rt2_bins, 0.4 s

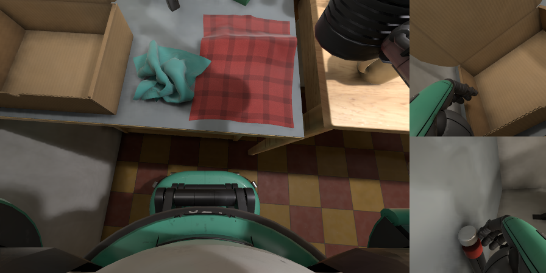R 763 128 17, 66 -10 -74, 16 99 1, 60, tips 15 10 124, 21 84 125, 4 85 125, -12 85 122, -28 86 109. L 381 458 116, 0 0 -100, -100 0 0, 96, tips 15 12 123, 21 -106 124, 4 -106 125, -13 -107 122, -28 -104 102. Base. Head 0 55. Camera 217 0 342, 23 0 -97, 0 -100 0

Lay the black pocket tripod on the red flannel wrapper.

0 128 128 128 128 128 128 130 128 134 128 128 121 128 128 121 128 128 122 128 128 121 128 128 128 128 128 128 128 0 128 128 128 128 128 128 128 128 128 128 128 128 128 128 128 128 128 128 128 128
